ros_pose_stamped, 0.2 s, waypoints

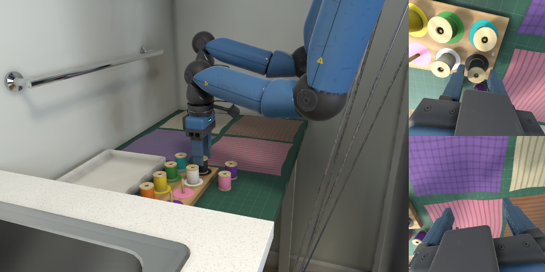R 487 -226 112, 0 0 -100, 0 -100 0, 94. L 429 26 60, 0 0 -100, -9 -100 0, 45. Base. Camera 180 846 437, 26 -90 -35, -96 -27 -3
right_pose: {position: {x: 0.4869, y: -0.2263, z: 0.1123}, orientation: {x: 1.000, y: 0.000, z: 0.000, w: 0.000}}
right_gripper: {position: 0.0940}
left_pose: {position: {x: 0.4288, y: 0.0264, z: 0.0599}, orientation: {x: -0.999, y: 0.047, z: 0.000, w: 0.002}}
left_gripper: {position: 0.0454}
base: {forward: 0.0000, left: 0.0000, turn_left: 0.000}

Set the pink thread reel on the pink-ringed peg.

left_pose: {position: {x: 0.4240, y: 0.0299, z: 0.0826}, orientation: {x: -0.999, y: 0.047, z: 0.000, w: 0.002}}
base: {forward: -0.0001, left: 0.0000, turn_left: 0.000}
